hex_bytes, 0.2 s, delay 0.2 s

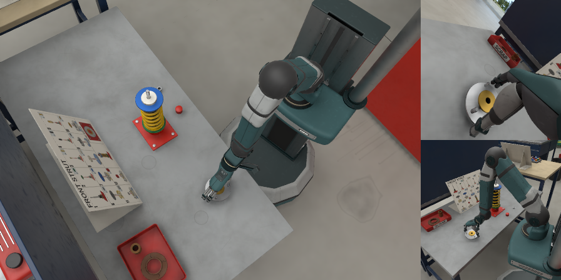R 106 1347 367, 0 100 0, -70 0 -71, 96, tips 15 -12 123, 22 106 124, 4 107 125. Base. Camera 1372, 5 92 39, 100 -6 0

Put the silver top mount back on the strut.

7FD8058068008008000008018198068007ED8078007ED801800800800
